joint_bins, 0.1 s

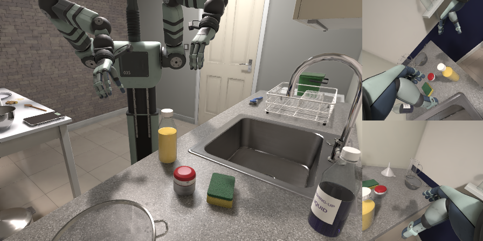R joints 136 14 60 109 50 15 25, 548 4 236, 24 40 -88, 96 -23 15, 81, tips 13 -10 103, 18 89 104, 3 90 105, -11 90 102. L joints 155 -8 -47 96 -69 -25 -12, 501 269 316, 0 0 -100, -87 50 0, 57, tips 13 -8 106, 18 -76 106, 3 -78 105, -10 -79 102. Torso joints 783. Camera 1191 169 395, -93 6 -37, 6 100 1

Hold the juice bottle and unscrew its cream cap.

119 121 128 133 129 152 151 255 128 128 128 128 128 128 128 128 128 128 128 128 122 136 140 118 128 122 119 162 128 115 128 128 135 129 128 132 128 128 128 128 127
